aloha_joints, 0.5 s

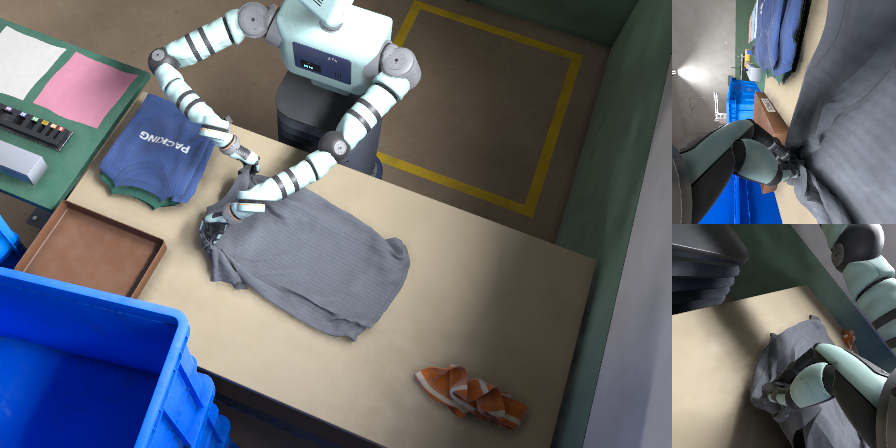R joints 62 61 -57 114 112 -67 -14, 423 -106 877, 0 0 -100, 0 100 0, 0, tips 13 30 105, 18 42 105, 5 43 106. L joints 83 1 -39 27 80 -49 -63, 689 -108 874, 57 0 -82, 0 100 0, 0, tips 13 -31 105, 19 -43 106, 2 -45 105. Torso joints 215. Base. Camera 1419 488 2671, -45 -14 -88, -37 93 5
[1.457, 0.012, -0.675, 0.476, 1.398, -0.863, -1.092, 0.00, 0.013, -0.031, 0.105, 0.019, -0.043, 0.106, 0.002, -0.045, 0.105, 1.079, 1.057, -1.000, 1.993, 1.959, -1.165, -0.238, 0.00, 0.013, 0.030, 0.105, 0.018, 0.042, 0.105, 0.005, 0.043, 0.106, 0.215, 0.000, 0.000, 0.000]

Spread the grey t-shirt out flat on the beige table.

[1.375, 0.044, -0.494, 0.784, 1.130, -1.058, -0.875, 0.00, 0.017, -0.063, 0.088, 0.015, -0.021, 0.095, 0.004, -0.036, 0.100, 1.122, 1.114, -0.968, 2.085, 1.948, -1.165, -0.171, 0.00, 0.017, 0.063, 0.089, 0.015, 0.020, 0.093, 0.004, 0.031, 0.099, 0.172, 0.000, 0.000, 0.000]
